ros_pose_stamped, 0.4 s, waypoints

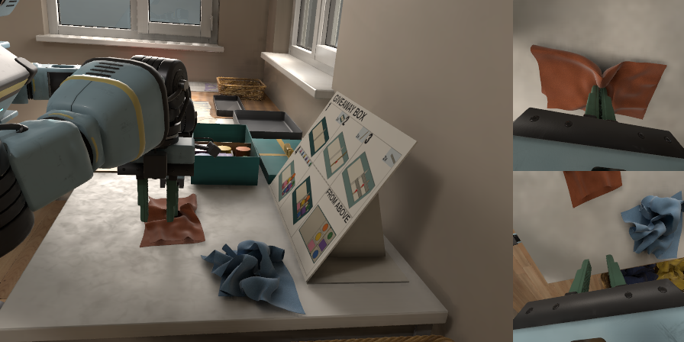R 504 -179 126, 0 1 -100, 100 0 0, 29. L 520 43 24, 0 0 -100, -1 -100 0, 2. Base. Camera 552 -815 444, 15 92 -35, 99 -14 7
right_pose: {position: {x: 0.5039, y: -0.1790, z: 0.1264}, orientation: {x: -0.707, y: -0.708, z: -0.004, w: 0.005}}
right_gripper: {position: 0.0289}
left_pose: {position: {x: 0.5199, y: 0.0433, z: 0.0242}, orientation: {x: -1.000, y: 0.006, z: 0.002, w: 0.001}}
left_gripper: {position: 0.0020}
base: {forward: 0.0000, left: 0.0000, turn_left: 0.000}

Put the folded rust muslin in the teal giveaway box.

right_pose: {position: {x: 0.5037, y: -0.1790, z: 0.1267}, orientation: {x: -0.707, y: -0.708, z: -0.004, w: 0.005}}
left_pose: {position: {x: 0.5233, y: 0.0603, z: 0.1492}, orientation: {x: -0.998, y: -0.057, z: -0.002, w: -0.003}}
left_gripper: {position: 0.0034}
base: {forward: 0.0000, left: 0.0002, turn_left: 0.000}
